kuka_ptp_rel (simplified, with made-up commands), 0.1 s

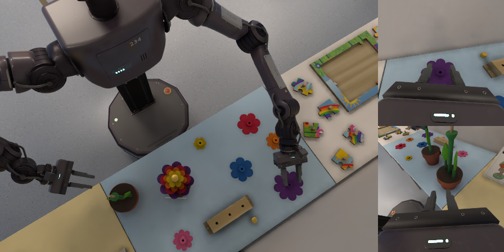R joints 20 118 -77 127 15 28 -119, 343 -329 121, 53 62 -58, 76 -65 0, 24. L joints 38 45 -43 67 -23 -6 -125, 728 312 54, 81 -28 -52, -32 -95 0, 44. Torso joints 719. Base. Camera 594 -74 1127, -23 15 -96, 53 85 0

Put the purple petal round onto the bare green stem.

L: PTP_REL {A1 -0.01, A2 -0.04, A3 -0.03, A4 -0.09, A5 0.05, A6 0.05, A7 -0.04}
